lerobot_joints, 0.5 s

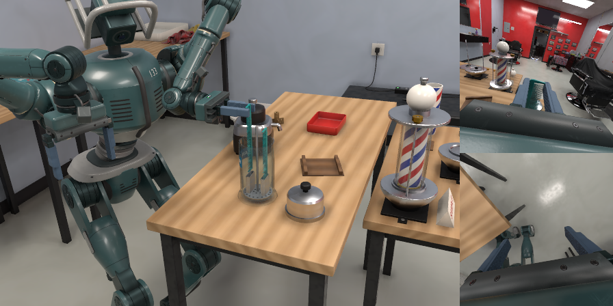R joints -19 129 35 106 -53 89 -146, 390 -310 230, 0 0 -100, 0 -100 0, 110. L joints 139 2 -128 127 -127 104 -38, 467 98 247, 93 37 -1, 37 -93 0, 28. Torso joints 310. Base. Camera 1222 -668 644, -66 61 -43, 69 72 -4
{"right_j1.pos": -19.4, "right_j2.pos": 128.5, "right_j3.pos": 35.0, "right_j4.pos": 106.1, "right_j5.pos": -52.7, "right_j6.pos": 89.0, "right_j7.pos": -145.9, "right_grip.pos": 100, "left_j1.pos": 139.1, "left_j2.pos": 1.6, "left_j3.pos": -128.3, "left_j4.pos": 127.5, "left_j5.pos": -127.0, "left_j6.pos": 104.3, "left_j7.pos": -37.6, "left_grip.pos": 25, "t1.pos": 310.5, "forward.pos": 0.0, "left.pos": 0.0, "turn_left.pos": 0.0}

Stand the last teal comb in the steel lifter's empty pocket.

{"right_j1.pos": -19.4, "right_j2.pos": 128.5, "right_j3.pos": 34.9, "right_j4.pos": 106.1, "right_j5.pos": -52.7, "right_j6.pos": 88.9, "right_j7.pos": -145.9, "right_grip.pos": 100, "left_j1.pos": 132.4, "left_j2.pos": -3.2, "left_j3.pos": -132.7, "left_j4.pos": 126.8, "left_j5.pos": -129.0, "left_j6.pos": 106.9, "left_j7.pos": -30.1, "left_grip.pos": 0, "t1.pos": 311.0, "forward.pos": -0.1, "left.pos": 0.0, "turn_left.pos": 0.0}
